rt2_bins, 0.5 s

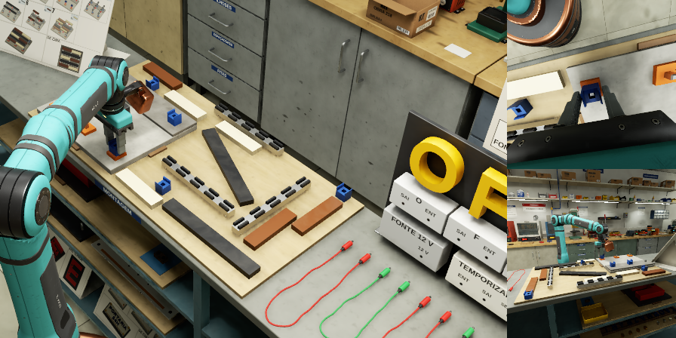R 435 330 926, 0 0 -100, -8 100 0, 39. Camera -250 -962 2119, 51 55 -66, 77 -64 5

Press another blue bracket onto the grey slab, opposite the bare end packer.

0 150 102 170 128 128 128 164
